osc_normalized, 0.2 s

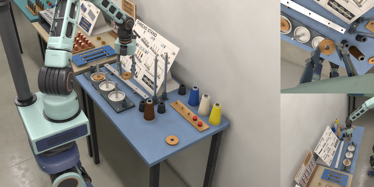R 441 254 179, 0 -1 -100, 75 -67 1, 54. Base. Camera -187 -1024 1151, 38 69 -62, 87 -49 0

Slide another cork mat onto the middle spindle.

[-0.118, 0.263, -0.033, 0.000, 0.000, 0.000, 0.32, 0.000, 0.000, 0.000]
